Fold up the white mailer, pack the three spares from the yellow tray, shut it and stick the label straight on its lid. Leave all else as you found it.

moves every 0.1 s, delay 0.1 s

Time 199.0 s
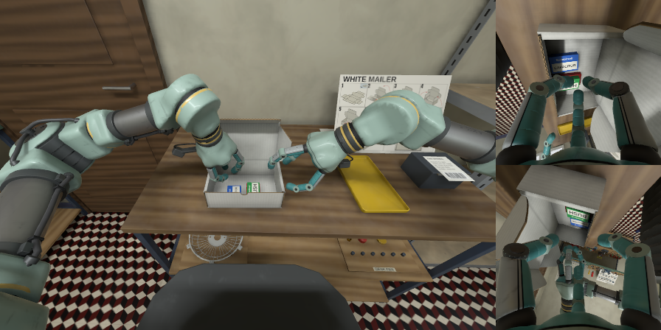C542 R523576336432571517466490406072t500456647i538522646m462522646e623549292 L482582344519594527448486584023t500520647i517490647m484491647e405549319 E501542

R526481501493491506500 L482444472493512489500t500524500i521488500m478487500
R524479512494492505500 L477442477492512487500t500520500i518489500m481489500
R522478521495493505500 L470444489491513486500
R518478529496493504500 L463451507490513484500
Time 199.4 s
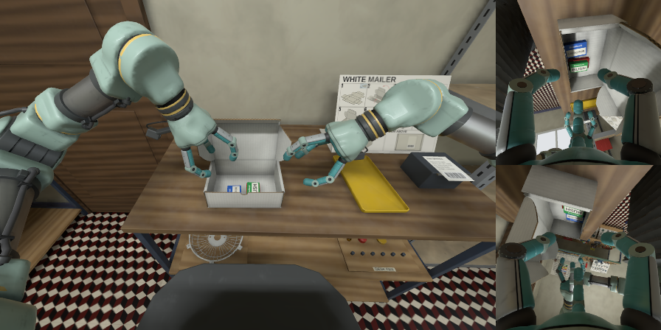C542 R531571338427568507475483405078t500453647i540523646m460523646e625549289 L477566338533593517457498590070t500544647i537479647m463479647e398545316 E501542

R513479533496494504500 L457459524491513483500
R510480535497495504500 L454469538492512482500
R507481536497495504500 L455479547493511483500
R504483538497495504500 L460489554494511483500
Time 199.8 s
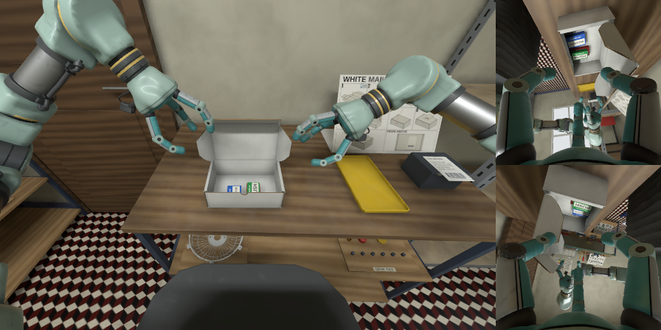C542 R536563350423564498483477404078t500453647i541524646m460523646e619546296 L463552347554584500474517595077t500547647i540476647m460477647e388543309 E501542

R499484538497495504500 L468498556494511482500
R493486537497495505500 L486509554495510480500
R486489535497494505500 L504517547496508479500
R478492531497493506500 L517518537497507478500
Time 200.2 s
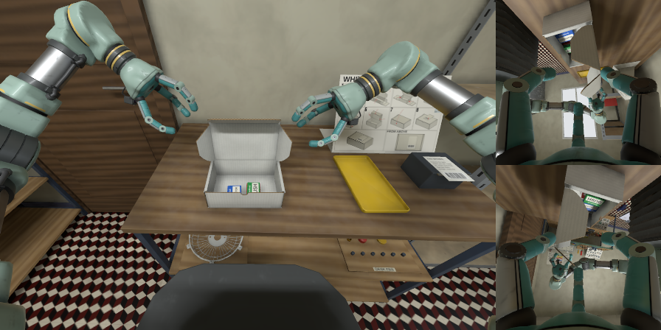C542 R535559363420560490491472404078t500453647i541524646m460523646e608543306 L457553365570570486491528596077t500547647i540476647m460477647e394543313 E501542

R474494527497493506500 L520514528498506479500
R479496517498495505500 L515508516499504485500
R488497508
R496498501500499501500 L504500500500500497500
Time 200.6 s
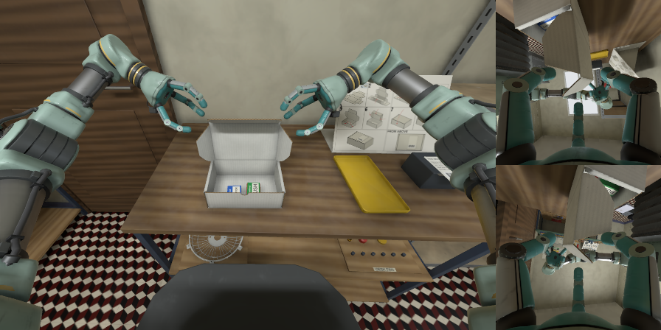C542 R528557370418555483499469405078t500453647i541524646m460523646e596542313 L462557372581555480502531595077t500547647i540476647m460477647e403547317 E501542

hold
hold
hold
hold
